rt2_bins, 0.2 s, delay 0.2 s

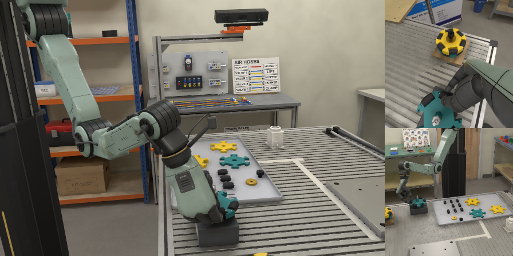R 634 -323 102, 28 58 -76, 25 -81 -53, 4, tips 20 39 149, 21 71 150, 9 54 79, -14 50 71. Base. Camera 687 -980 517, -15 94 -30, 99 14 -4

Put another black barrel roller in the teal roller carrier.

0 127 128 128 127 129 128 255 129 131 128 128 126 128 128 128 127 128 128 128 128 128 128
